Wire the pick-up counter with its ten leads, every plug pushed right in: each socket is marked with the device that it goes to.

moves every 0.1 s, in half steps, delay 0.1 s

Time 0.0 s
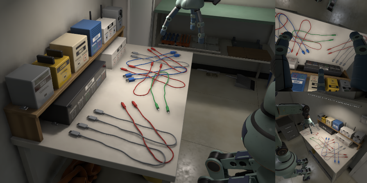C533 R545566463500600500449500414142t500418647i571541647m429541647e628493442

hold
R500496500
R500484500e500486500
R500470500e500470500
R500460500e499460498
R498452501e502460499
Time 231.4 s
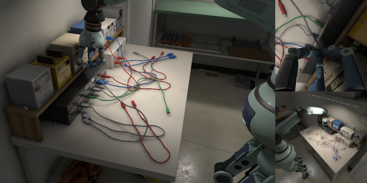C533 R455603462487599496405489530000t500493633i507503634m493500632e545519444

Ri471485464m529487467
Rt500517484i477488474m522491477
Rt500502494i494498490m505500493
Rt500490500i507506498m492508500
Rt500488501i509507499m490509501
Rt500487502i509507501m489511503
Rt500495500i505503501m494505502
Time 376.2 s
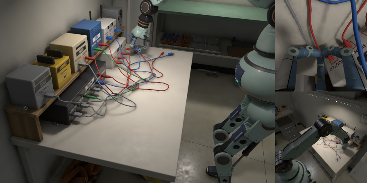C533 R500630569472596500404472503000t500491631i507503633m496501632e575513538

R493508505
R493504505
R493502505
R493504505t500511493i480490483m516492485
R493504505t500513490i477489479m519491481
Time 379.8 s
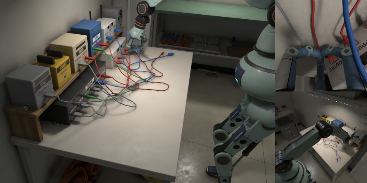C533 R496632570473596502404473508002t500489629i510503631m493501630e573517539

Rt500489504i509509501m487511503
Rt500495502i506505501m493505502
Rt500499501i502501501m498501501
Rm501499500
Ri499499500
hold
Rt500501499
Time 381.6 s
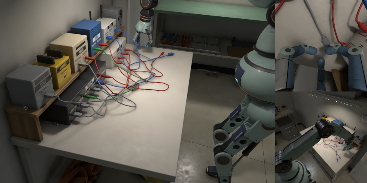C533 R511626578491600500406492533023t500481632i517510633m483510632e577513543

R522506509499522481500
R510502505501510491500
hold
hold
R499500498500500500500
R499502496500502500500
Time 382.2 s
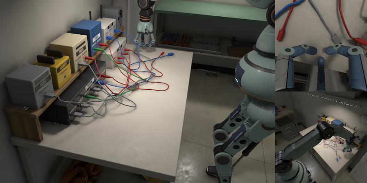C533 R514627580500600500409500542023t500481632i517510633m483510632e576516543

R495508487500506500500t500503498i495497497m505497497
R490514474500510500500t500500501i499500500m501500500
R485522459500516500500t500504498i494497497m506497497
R482530451500520500500t500499501i501501501m499501501
R487532464500514500500t500500501
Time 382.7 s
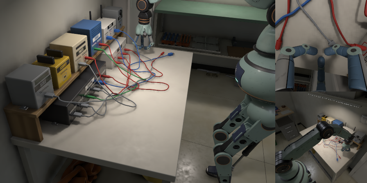C533 R511631573500600500414500551016t500483631i513508631m487508631e573518539

R493530481500506500500
R497524492
R499516498i501500501m499500501
R500510500
hold
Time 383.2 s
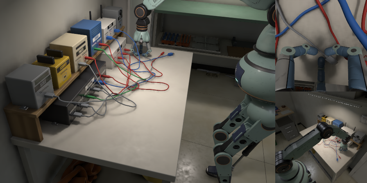C533 R510637569500600500417500555019t500483632i515509632m485509632e571521539

hold
Rt500504501i497497501m504498501
hold
Rt500504501i497497501m504498501
Rt500504500i496498500m504497500
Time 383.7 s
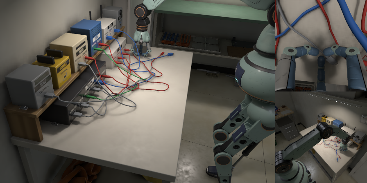C533 R509637569500600500417500555011t500487632i512507632m489507632e571521539

Rt500504500i496498500m504497500
Rt500504500i496498500m504498500
Rt500504500i496497500m504498500
Rt500504500m504498500
Rt500505500i500499500m505498500
Rt500500499m505498500
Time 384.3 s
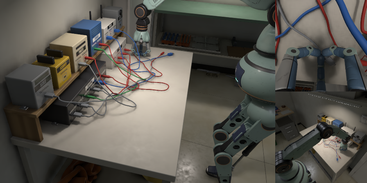C533 R509636569499600500417499555002t500492633i509506633m492504633e571521539

Rt500499500m505498500
Rm505497500
Rm505498500
Rt500505497i493497495m506497495
Rt500510493i486493490m512493489
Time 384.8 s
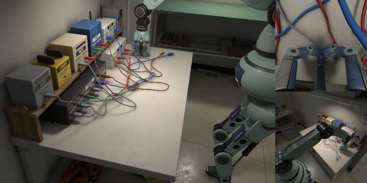C533 R509636569499600500417499555002t500491633i511505633m495502633e571521539

Rt500514490i481491484m517491483
hold
hold
Ri482491486
hold
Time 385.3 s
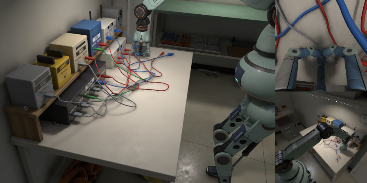C533 R509637569499600500417499555000t500493631i510504632m495502632e571521539

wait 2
R503504501
R503502501
R502496499
R504488499
R506476498
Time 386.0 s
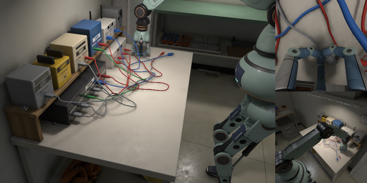C533 R510636569500600500417500555000t500493631i510504632m495502632e571520538

R508466497
R506468498
hold
hold
hold
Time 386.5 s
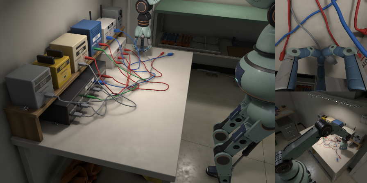C533 R511630568500600500417500555000t500493631i510504632m495502632e573515538

hold
R508490497500494500500
R515476495500486500500t500517486i475487476m523487475
R529456492500476500500t500521481i472485469m527485467
R541442489500464500500t500521480i471485467m528484466
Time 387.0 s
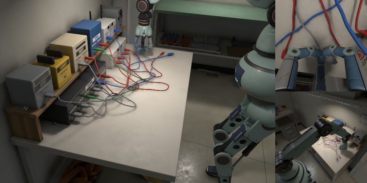C533 R513627567500600500413500549000t500494631i508504632m496503632e576509537

R543436484500452500500t500521480i472485468
R541440479499446498500
R536444470499440498500
R530452466499434498500
R527456463499432498500
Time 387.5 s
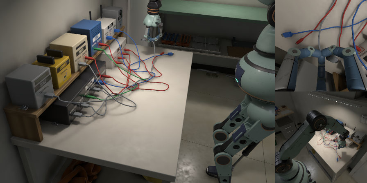C533 R524610561499600500400499502000t500494631i508504632m497503631e586492531

R524460466499436498500
R516472475499454498500
R510484486499472498500
R504492494500488500500t500519484i475486474m524485472
R502498499500496500500t500516487i478488479m521487478
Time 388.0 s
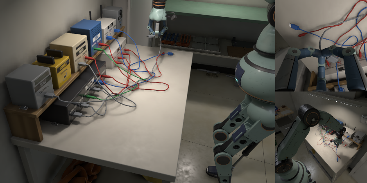C533 R529602554500600500409500459000t500494631i508504632m497503632e591486527

Rt500512491i482491485m517489484
Rt500510493i485492488m515490487
hold
hold
B500501500
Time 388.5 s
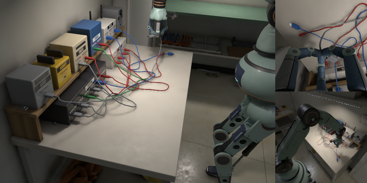C533 R529602554500600500409500458000t500494632i509503632m496503632e591486527

Rt500511492 B500503500
B500504500
R499500498 B500506500
B500507500
B500508500
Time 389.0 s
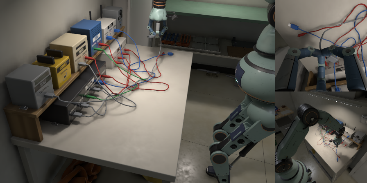C533 R528602552500600500409500458000t500494632i509503632m496503632e590486524

B500509500
B500509500
B500510500
B500510500
B500510500
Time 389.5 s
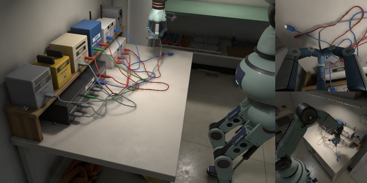C533 R527602547500600500409500458000t500494632i509503632m496503632e589486519

B500510500
B500509500
B500508500
B500508500
B500507500
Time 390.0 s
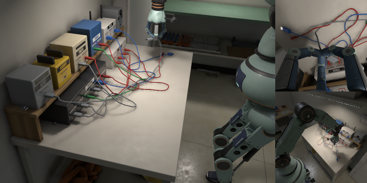C533 R526602542500600500409500458000t500494632i509503632m496503632e588486514

B500505500
B500504500
hold
hold
B500501500
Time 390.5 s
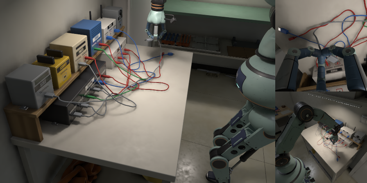C533 R525602540500600500409500458000t500494632i509503632m496503632e587486513

B500502499
B500504499
B500506500
B500507501
B500508500
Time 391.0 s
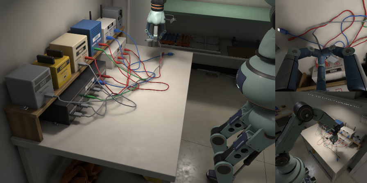C533 R525602539500600500409500458000t500494632i509503632m496503632e586486510

B500509500
B500509500
B500510500
B500510500
B500510500
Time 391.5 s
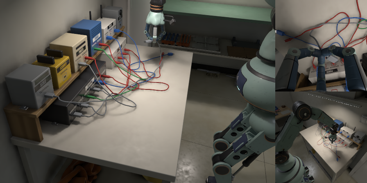C533 R523602534500600500409500458000t500494632i509503632m496503632e585486505

B500510500
B500509500
B500508500
B500508499
B500507499
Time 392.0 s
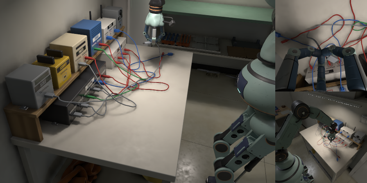C533 R522602529500600500409500458000t500494632i509503632m496503632e584486501

B500505500
B500504501
hold
hold
B500501499
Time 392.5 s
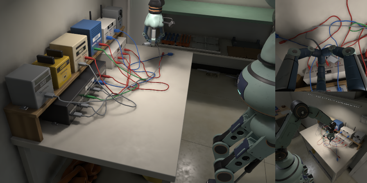C533 R521602526500600500409500458000t500494632i509503632m496503632e583486499

B500503499
B500504500
B500505500
B500507500
B500508500
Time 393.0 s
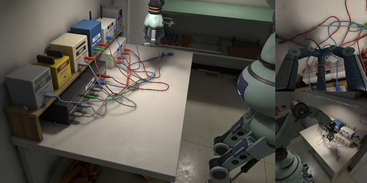C533 R521602525500600500409500458000t500494632i509503632m496503633e583486497

B500509500
B500509500
B500510500
B500510500
B500510500
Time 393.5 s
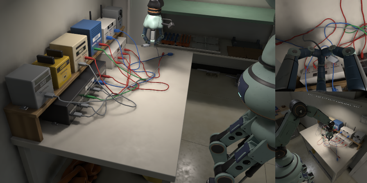C533 R520602520500600500409500458000t500494632i509503632m496503632e581486492

B500510500
B500510500
B500509500
B500508500
B500507500
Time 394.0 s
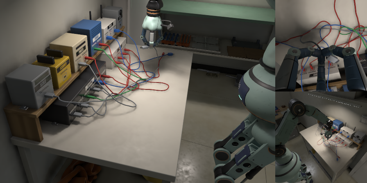C533 R518602515500600500409500458000t500494632i509503632m496503633e580486487

B500505500
B500504500
hold
hold
B500501500
